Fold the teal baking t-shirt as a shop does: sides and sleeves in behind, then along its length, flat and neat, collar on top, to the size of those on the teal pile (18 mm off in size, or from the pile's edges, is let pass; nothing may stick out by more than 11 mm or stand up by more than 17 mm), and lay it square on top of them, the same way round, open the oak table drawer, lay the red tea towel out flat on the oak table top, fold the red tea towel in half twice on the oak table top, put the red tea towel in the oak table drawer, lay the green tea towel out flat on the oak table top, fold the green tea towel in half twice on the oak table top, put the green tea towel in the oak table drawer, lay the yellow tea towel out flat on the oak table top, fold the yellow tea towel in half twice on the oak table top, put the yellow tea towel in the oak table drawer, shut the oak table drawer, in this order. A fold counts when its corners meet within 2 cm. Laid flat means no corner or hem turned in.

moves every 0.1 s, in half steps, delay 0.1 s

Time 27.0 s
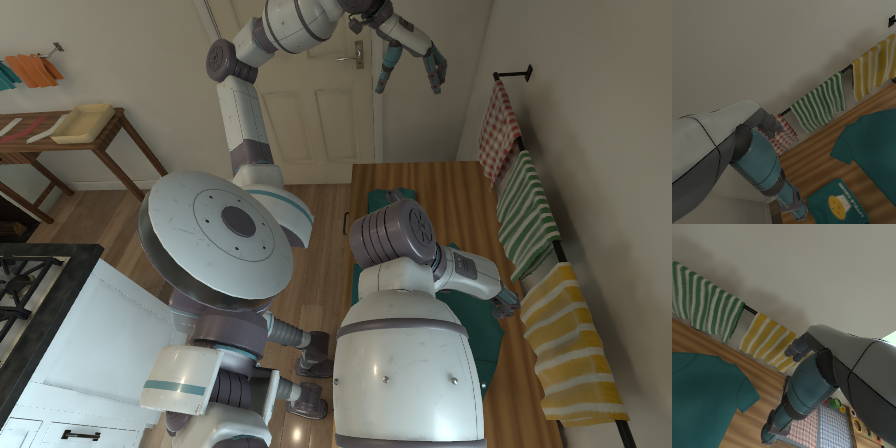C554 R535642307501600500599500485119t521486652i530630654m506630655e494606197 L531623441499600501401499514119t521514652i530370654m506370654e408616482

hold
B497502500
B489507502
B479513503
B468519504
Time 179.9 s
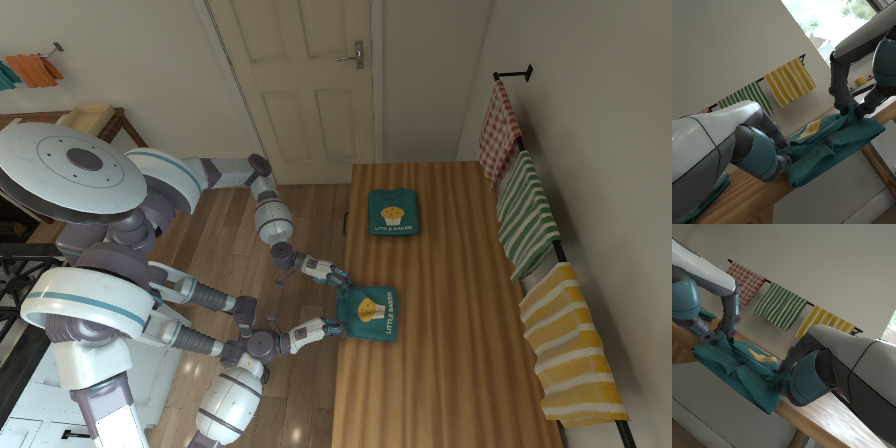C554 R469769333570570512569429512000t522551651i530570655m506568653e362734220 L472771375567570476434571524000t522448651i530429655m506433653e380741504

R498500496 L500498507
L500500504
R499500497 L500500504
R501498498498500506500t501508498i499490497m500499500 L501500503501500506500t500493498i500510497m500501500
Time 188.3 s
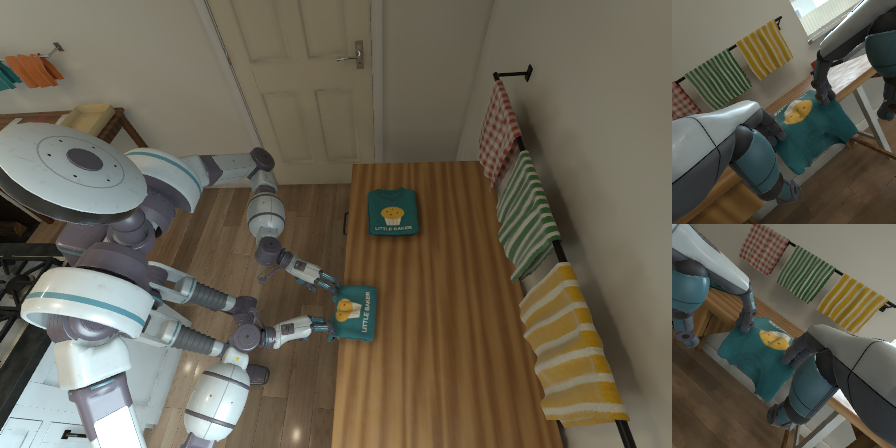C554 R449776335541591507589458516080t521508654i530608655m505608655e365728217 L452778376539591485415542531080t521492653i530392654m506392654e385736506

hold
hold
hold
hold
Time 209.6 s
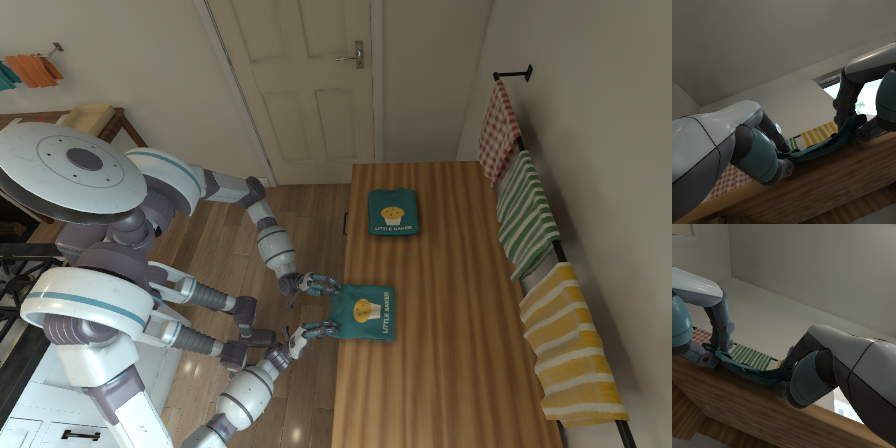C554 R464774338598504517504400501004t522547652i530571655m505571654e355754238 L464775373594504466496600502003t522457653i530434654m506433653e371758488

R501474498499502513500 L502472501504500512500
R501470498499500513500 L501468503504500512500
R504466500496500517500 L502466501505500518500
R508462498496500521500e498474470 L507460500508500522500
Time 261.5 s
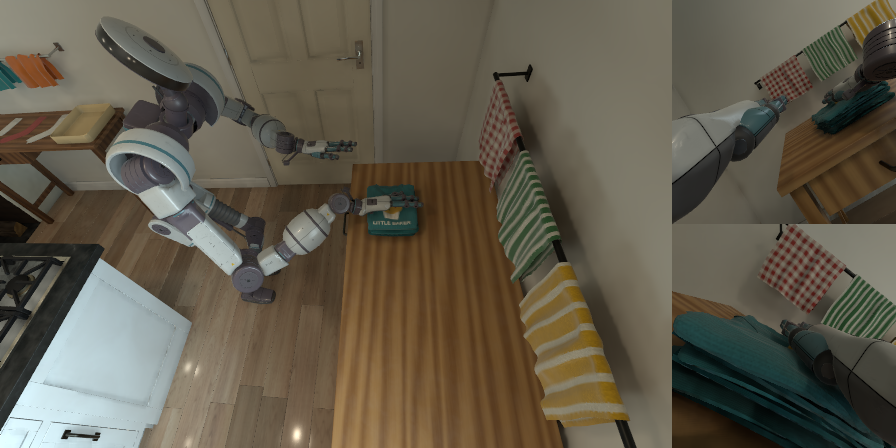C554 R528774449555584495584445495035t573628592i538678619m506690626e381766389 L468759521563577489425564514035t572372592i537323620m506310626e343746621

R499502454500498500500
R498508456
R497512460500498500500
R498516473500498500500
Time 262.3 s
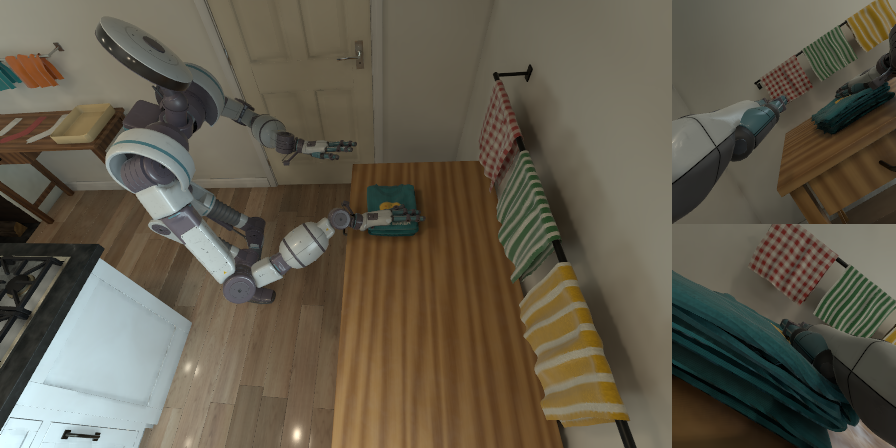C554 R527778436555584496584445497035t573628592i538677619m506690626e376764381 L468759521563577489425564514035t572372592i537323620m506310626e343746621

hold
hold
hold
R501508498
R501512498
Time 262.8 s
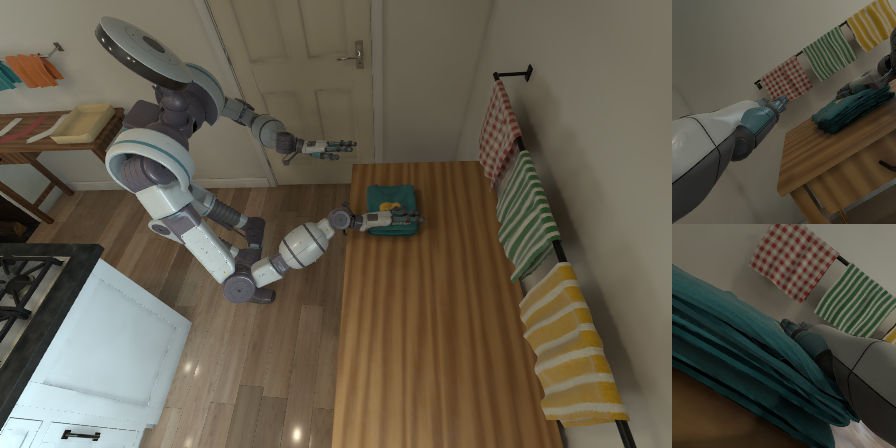C554 R527779436554584496584446497035t573628591i538677619m506690626e376764381 L468759521563577489425564514035t572372592i537323620m506310626e343746621

R501516498t499500501
R501518498
R501520498
R502520497t501499500
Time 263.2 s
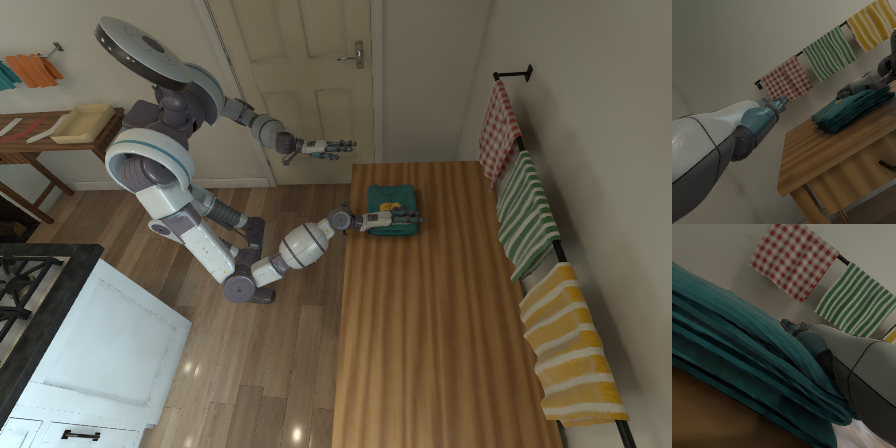C554 R527780437554584496584446497035t573628592i538677619m506690626e376764381 L468759521563577489425564514035t572372592i537323620m506310626e343746621

R502522497
Rt499500500
R502524497
hold
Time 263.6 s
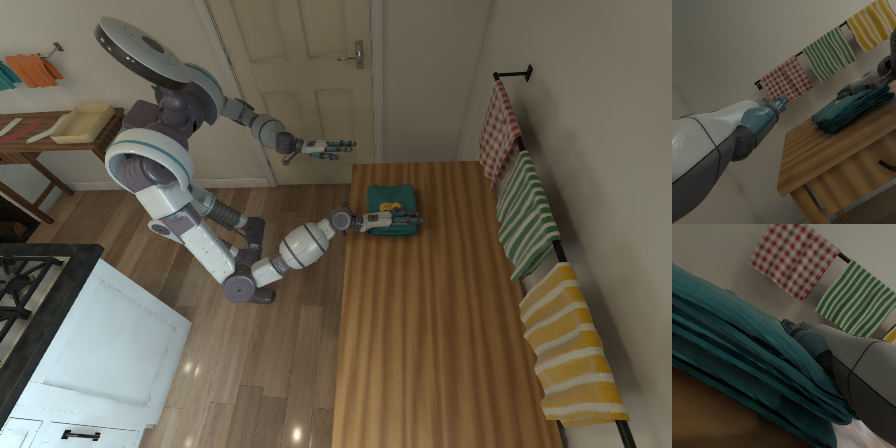C554 R527780436553585497585447496035t572628592i538678619m506690626e377764381 L468759521563577489425564514035t572372592i537323620m506310626e343746621

hold
Rt501499501
hold
R503524499t502499500
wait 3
Rt502499500
R502526497
Rt503499500
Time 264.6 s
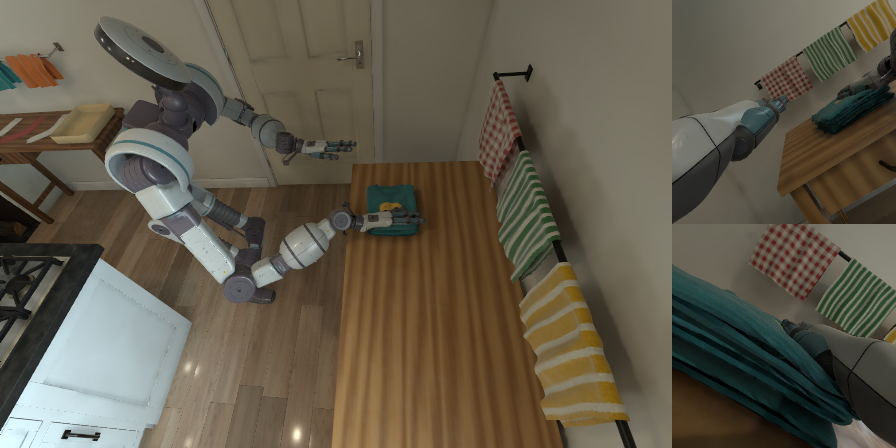C554 R527780436553585498585447496035t571628592i538678619m506690626e377764381 L468759521563577489425564514035t572372592i537323620m506310626e343746621

R501524498
hold
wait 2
R501506498
R500482500496500495500t500499501
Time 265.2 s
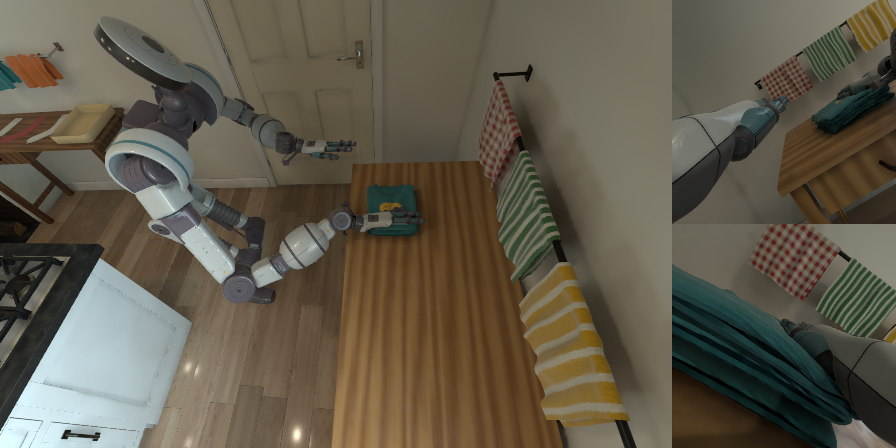C554 R527780436553585498585447496036t573628591i538677619m506690626e377764381 L468759521563577489425564514035t572372592i537323620m506310626e343746621

R498452499496500495500
R492422497e513484480
R484412495498498499500t499501500e514474466
R480414490499496502500e513470458
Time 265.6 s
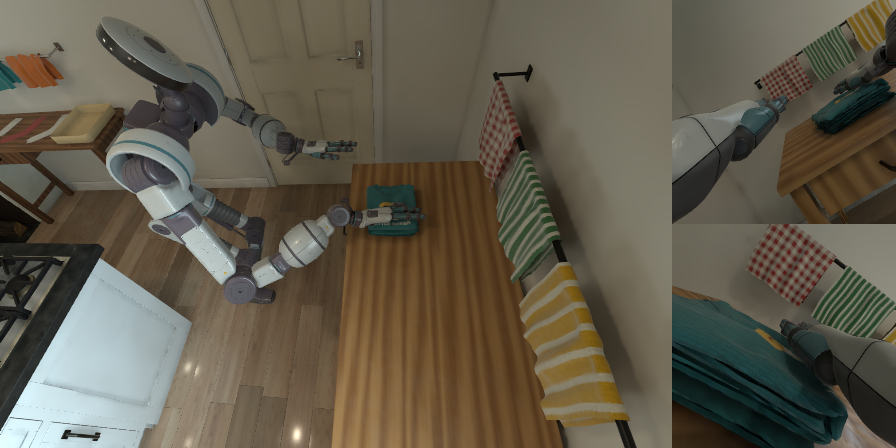C554 R526771436554584496584446497036t573627592i538677619m506690626e378762378 L468759521563577489425564514035t572372592i537323620m506310626e343746621

R474418481499494502500
R469422475499492502500
R463422469501492503500
R459426464501494503500
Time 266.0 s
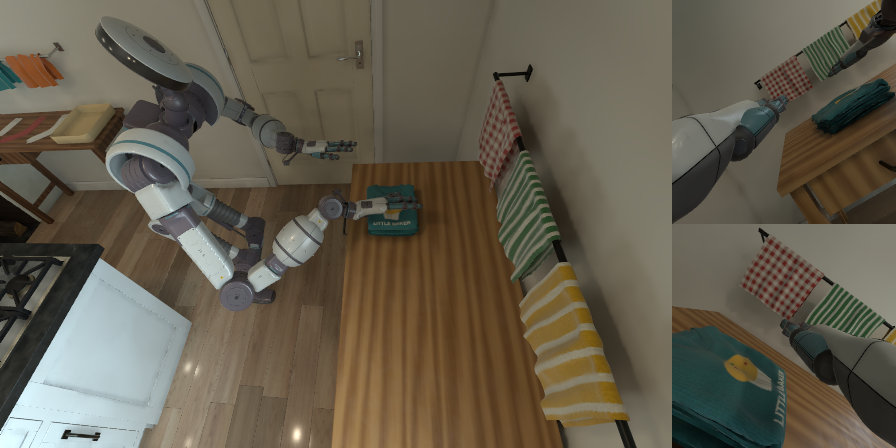C554 R521753432553585498585447501035t573628592i538677619m506690626e380756369 L468759521563577488425564514035t572372592i537323620m506310626e343746621

R457434463501494503500e486460436
R462446463501494503500e484460440
R470458469e484468454
R478472479500498500500
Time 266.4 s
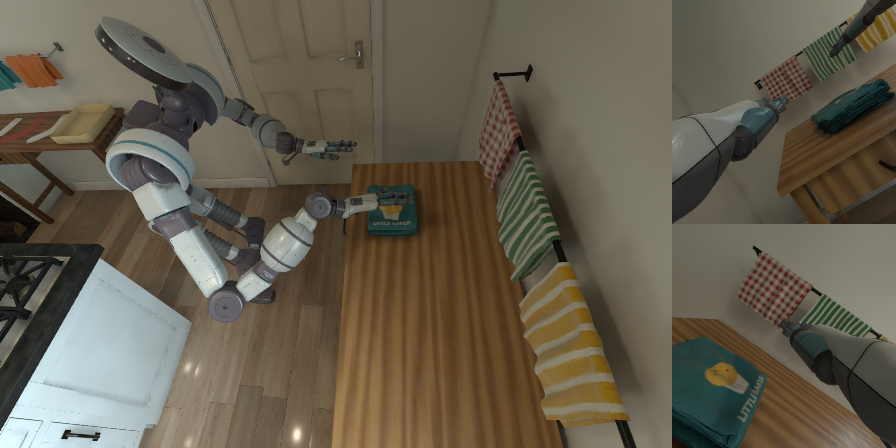C554 R512738425552585500585448504035t572628592i538677619m506690626e377748356 L468759521563577488425564514035t572372592i537323620m506310626e343746621

R488488490500498500500
hold
hold
hold
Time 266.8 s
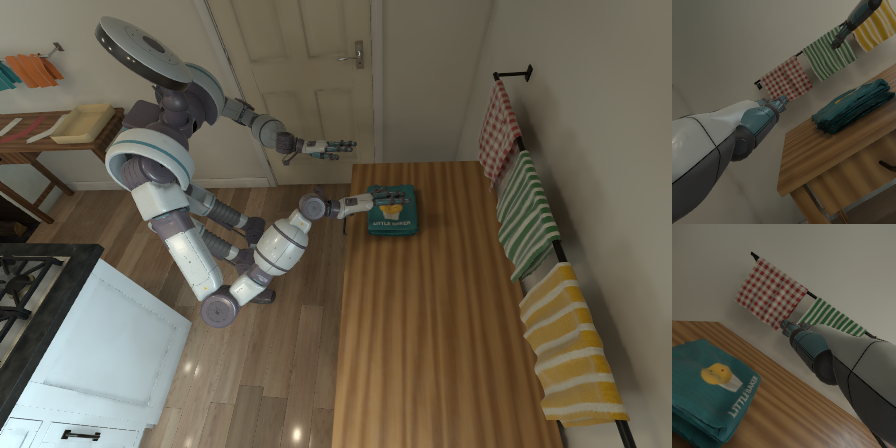C554 R509734422553585501585447506035t572628592i538677619m506690626e374745352 L468759521563577489425564514035t572372592i537323620m506310626e343746621

hold
hold
Lt513509505i499505507m500503503
Lt528539524i497515516m500514512
Lt517575547i494534528m500531522
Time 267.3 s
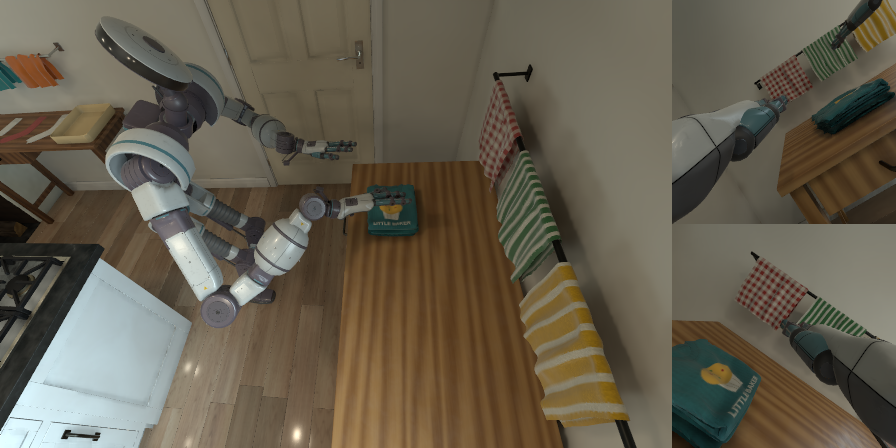C554 R509734422552585501585448505035t572628592i538677619m506690626e375745352 L468759521563577489425564514036t575374593i537324621m506311627e343746621

Lt476603555i494535525m500546523
Lt426604538m499542516
Lt437569516i498517508m499527507
Lt458536499i499509504m500512502
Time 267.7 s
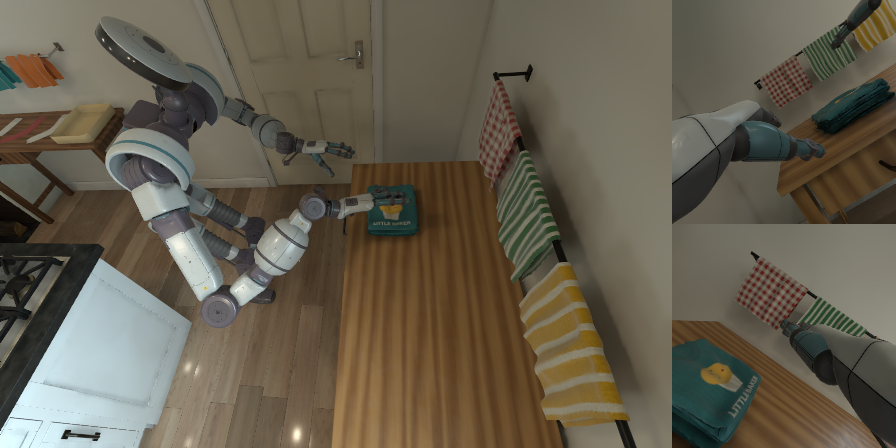C554 R509734422552585501585448505035t572628592i538677619m506690626e375745352 L468759521563577489425564514098t566477653i531361650m506358653e343746621

Lt484513496
hold
Rt508495502i499496505m500498501
Rt525470519i497484517m500488511
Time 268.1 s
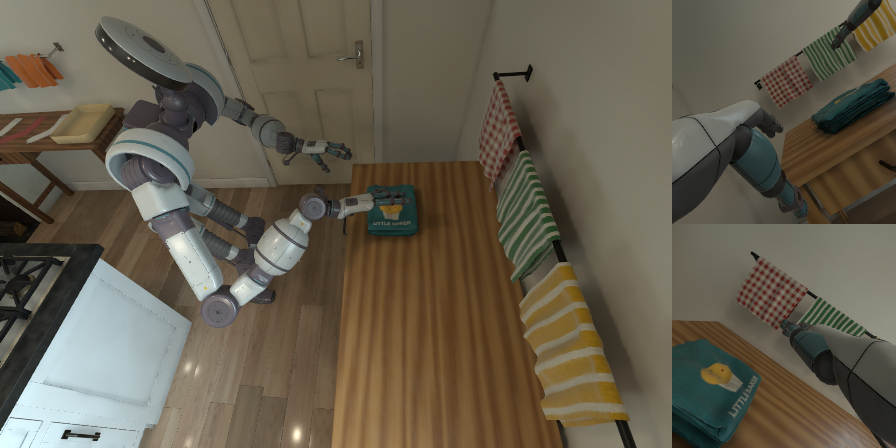C554 R509734422552585501585448505035t572628592i538677619m506690626e375745352 L468759521563577489425564514119t522513652i530371654m506369655e343746621

Rt522434542i494467528m499470522
Rt489402556i494464526m499458522
Rt433390544i495468518m500458516
Rt434421521m500471508
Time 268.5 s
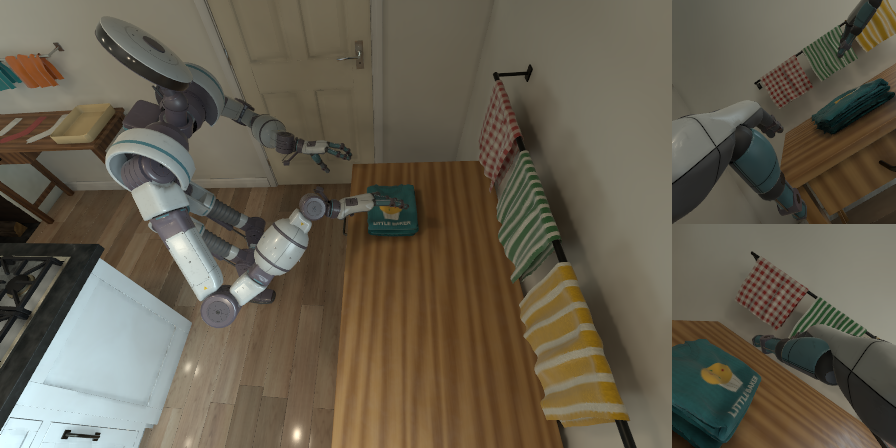C554 R509735422552585501585448506065t595568632i532647646m506660647e375745352 L468759521563577489425564514119t521513652i530371654m506369655e343746621

Rt455458502m500485503
Rt485483496i500498501
Rt489493498 Lt500497501i500502501m500504500
Rm500499500 L496502495501500498500t500499501i500501500m500502500
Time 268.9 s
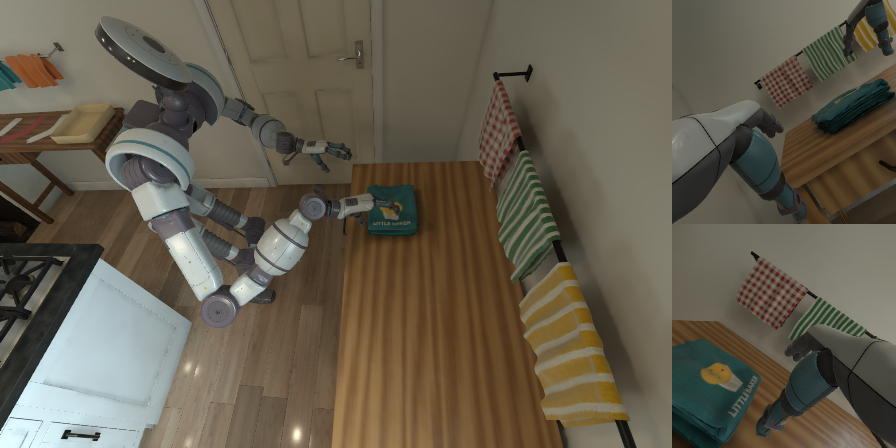C554 R509734422552585501585448505119t528488653i530630654m506631654e375745352 L468759521563577489425564514119t521513652i530371654m506370655e343746621

L489504488499498497500t500496501m500499500
L480508475499498497500i500502500m500502500
L472512465499500494500t500495502i500503501m500501500
L471514460499500494500t500491502i500506502m500503500
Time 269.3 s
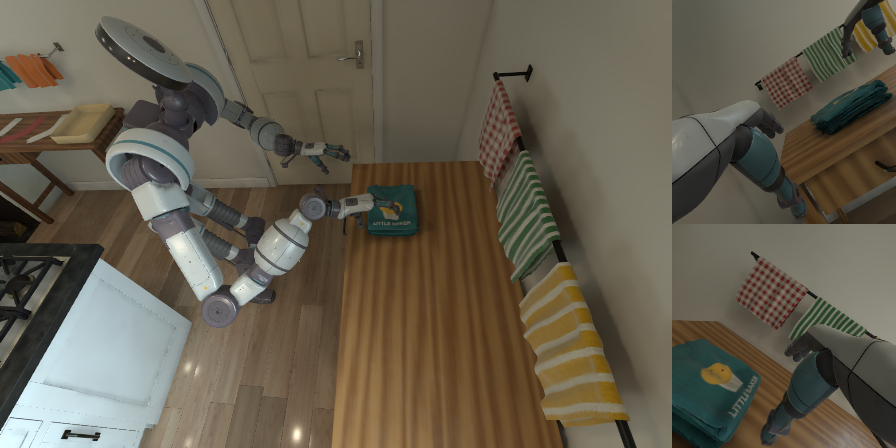C554 R509735422552585501585448505119t521486652i530630654m506630654e375745352 L466760518564576489425565513118t521511653i530373654m506371655e341749618

L472516458499498494500t500498500i500504500e470538457
L476516460499498494500t500498500i500503500m500504500
L477518462499498494500i500501499m500505500
L480518461499498494500t500495500i500503500m500507500
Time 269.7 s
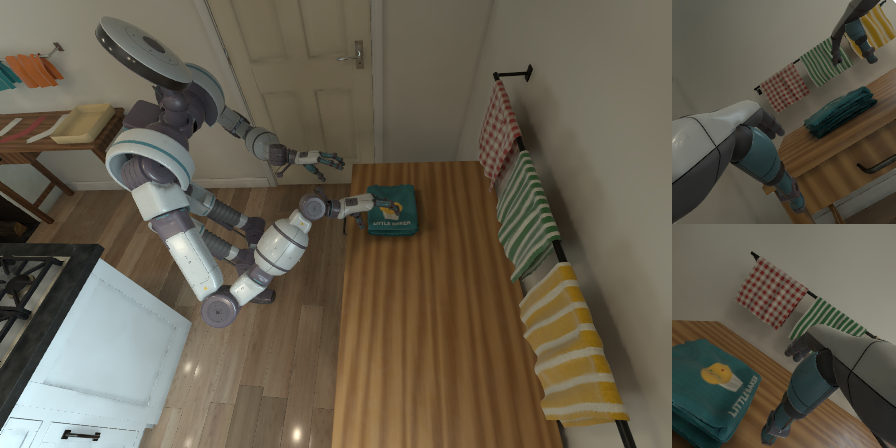C554 R509735422552585501585448505119t521486652i530630654m506630654e375745352 L460763509568573489428569512109t521506653i529379655m506374655e334757609

L483518460499500494500t500494499
L486518463499500494500t500494499i500504500m500505500
L488520464499498494500t500499500i500503500m500505500e478522460
L488520464499498494500t500497500i500506500m500507500e481522459
